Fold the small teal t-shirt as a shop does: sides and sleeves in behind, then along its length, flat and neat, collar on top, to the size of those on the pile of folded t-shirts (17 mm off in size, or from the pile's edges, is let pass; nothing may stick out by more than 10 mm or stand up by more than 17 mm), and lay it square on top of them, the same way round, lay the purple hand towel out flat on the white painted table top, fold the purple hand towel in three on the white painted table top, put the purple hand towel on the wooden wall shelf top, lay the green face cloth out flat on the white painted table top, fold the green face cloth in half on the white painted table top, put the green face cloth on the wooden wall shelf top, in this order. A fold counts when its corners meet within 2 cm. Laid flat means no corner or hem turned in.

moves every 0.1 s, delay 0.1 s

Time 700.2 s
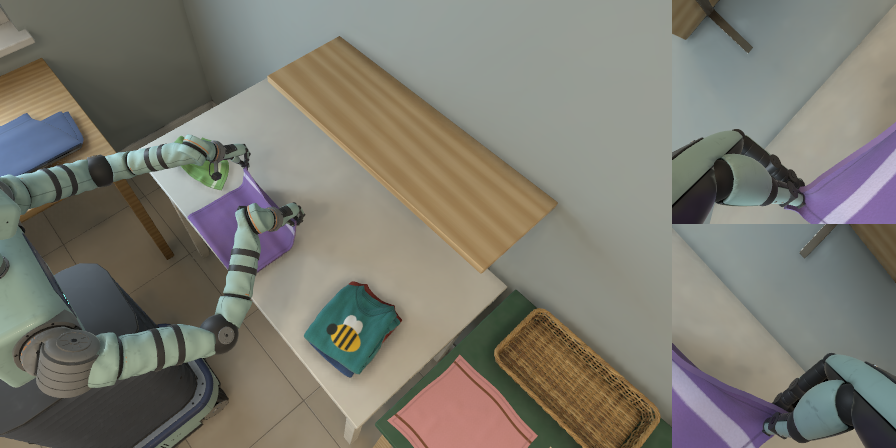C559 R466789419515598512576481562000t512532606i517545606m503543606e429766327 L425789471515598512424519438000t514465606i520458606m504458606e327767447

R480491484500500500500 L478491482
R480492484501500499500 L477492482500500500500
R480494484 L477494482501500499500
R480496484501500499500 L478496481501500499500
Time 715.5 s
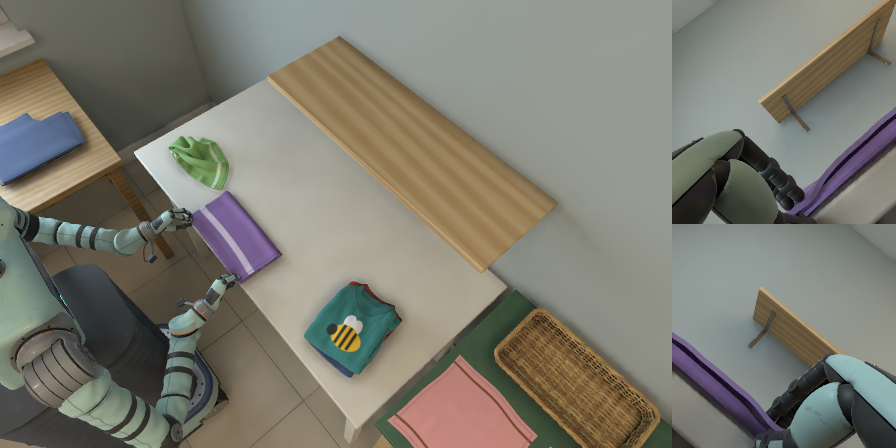C559 R425814387555549567539414532006t512518605i517537603m503537605e397795278 L384814438577549541461587468013t513490604i517466602m503463604e270796419

R500498500 L502498501t500486499m500502500
R500498500 L502496501t500485498i500501499
R500497499t501509498i500497499 Lt500484498i500502499m501502499
Rt501510497m500497498 L502495501t501482498i500502499m501502499
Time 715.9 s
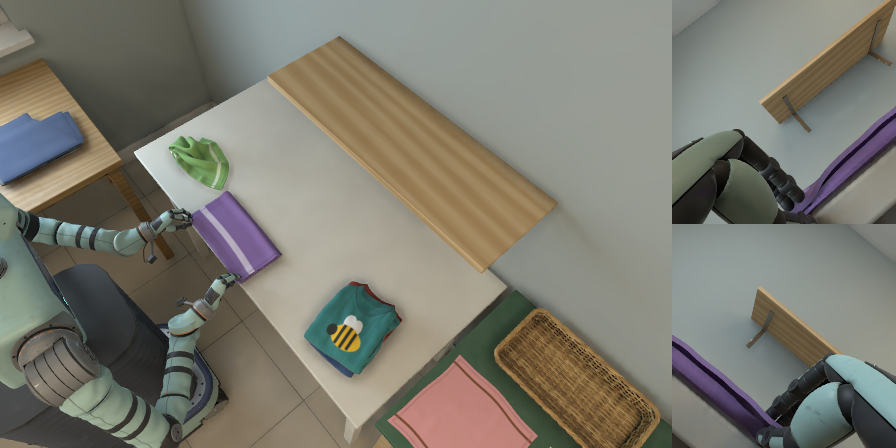C559 R425813387555549568539413531004t513522605i518538604m503538605e397795278 L384814437577549541462587468011t513489605i517467602m503464605e269796419

R499497500t500509498 L502494501t501481497m501502498
R499497500t500509498i499496498 Lt501480497i499502499m500502499
R500496500 L502495502t501479496i499502499m500502499
Rm501497499 Lt501479496i500503498
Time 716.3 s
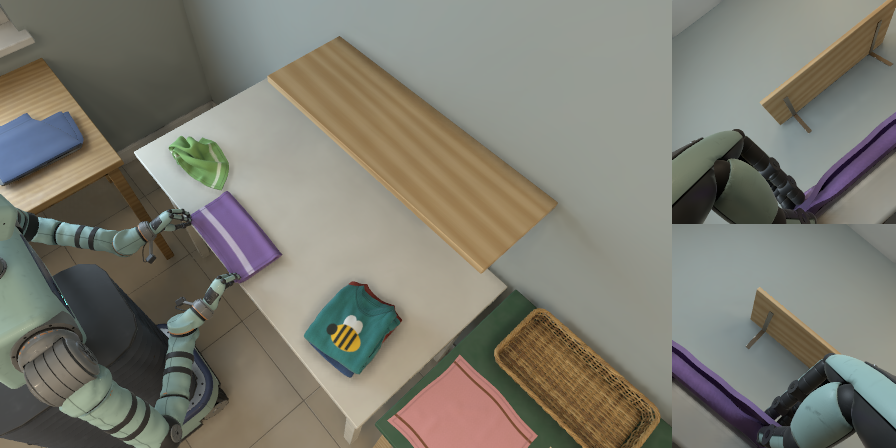C559 R425812387555549568539413531003t513523604i518538604m503538605e397795278 L383813437577549541462587468006t514485605i516468601m504466603e269796419

Lt501478495i500503498m500502499
hold
hold
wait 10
R500498499 L502495501
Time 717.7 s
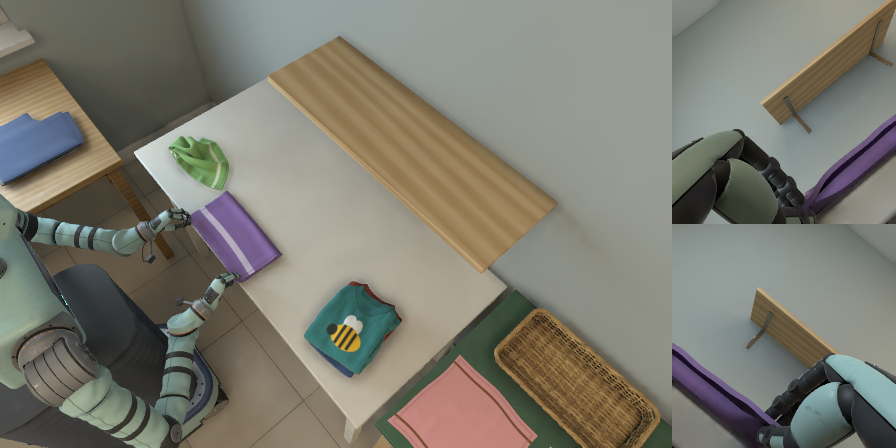C559 R425812387555549568539413531003t513523604i517538604m503538606e397795278 L383812437577549541462587468003t514484605i516470600m504467603e269796419

R499497498e504497498 L500494499
R497495497e504497497 L497494496t500489497i500501500m500501499
R496493496e500499496 L494491494t499496499i500499501m500500499
R495491495 L493490494t499497500i500499501
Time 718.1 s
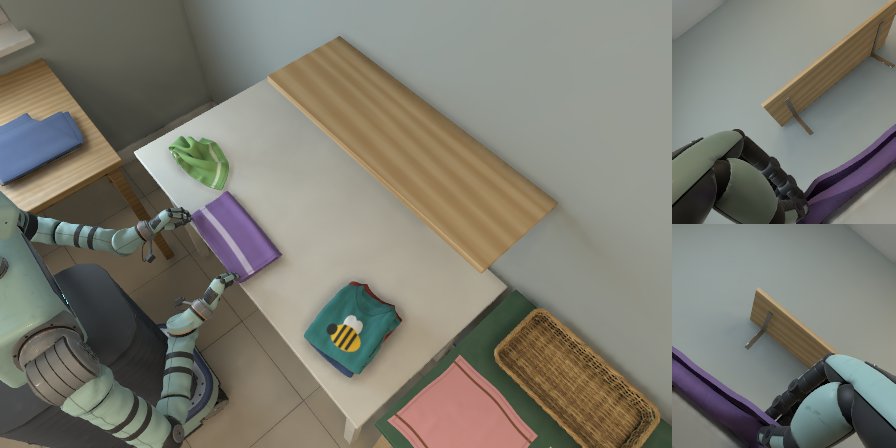C559 R424810386555549567539413531003t513523604i517538604m503538606e398794276 L383810436577548541462587469000t514475603i517467602m503465604e267796419

R495490496 L494490496
R496491497 L496491497
R497493498 L498493498
Lt501495499i500501500
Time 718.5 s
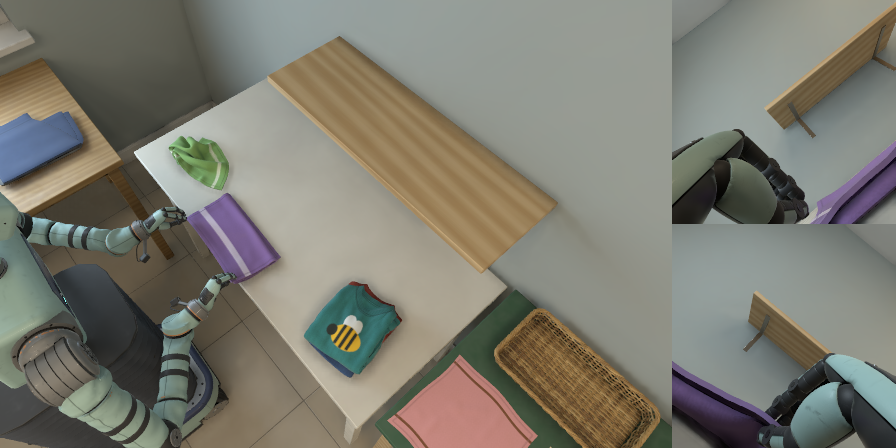C559 R423807385555549568539413531003t513523604i517538604m503538606e397794275 L381807435577548541462587469000t513475604i517466602m504465603e265795418

R499498499 Lt501494498i500502499m500501500
Lt501492498i499503499
Lt501491497i499501499m500498500
Lt501490497i499502499
R499500499 L499500499
R499504499 L498504498t502496499i501494502m500492502
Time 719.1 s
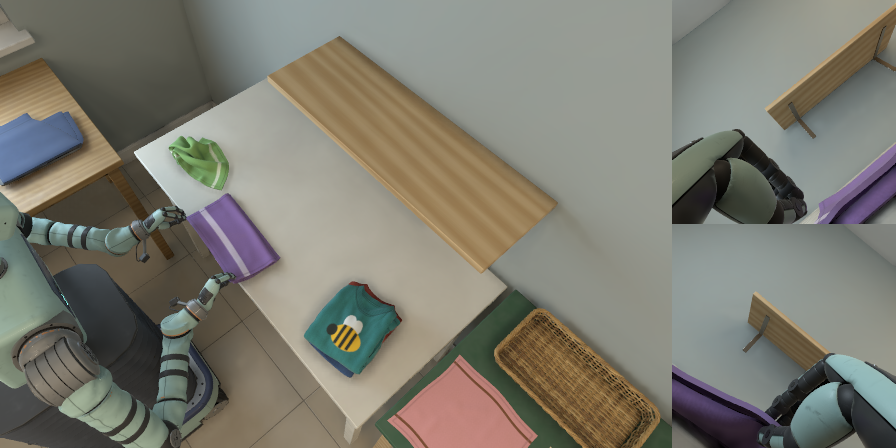C559 R423807385555549568539413531003t513523604i517538604m503538606e397794275 L381807435577548541462587469000t512473603i516466602m504463603e265795418

R499508498 L497508496499500501500t501504501i501480504m500484502
R498509498500499500500 L497509495t501509501i502476503m500482502
R498508498 L498508496m500487500
R499504499 L499504498i501489499m500490500
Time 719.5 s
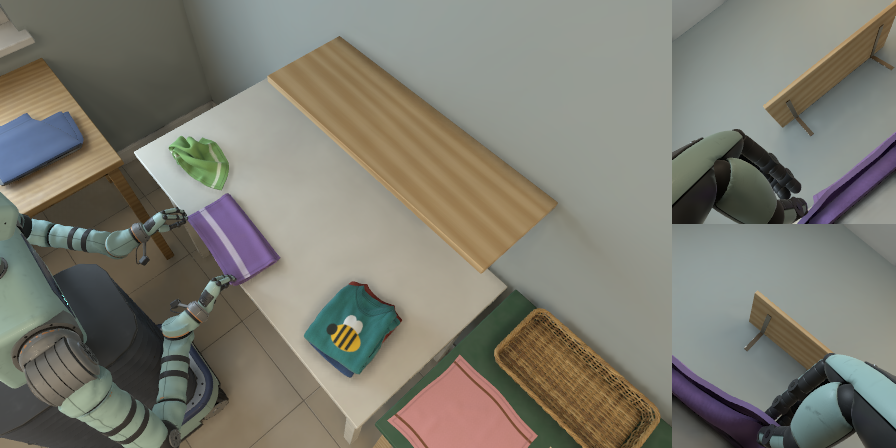C559 R422811384555549568539413532003t513523604i517538604m503538606e396794275 L380811434577549541462587468017t513477604i517447606m504448605e265796417

hold
hold
hold
hold
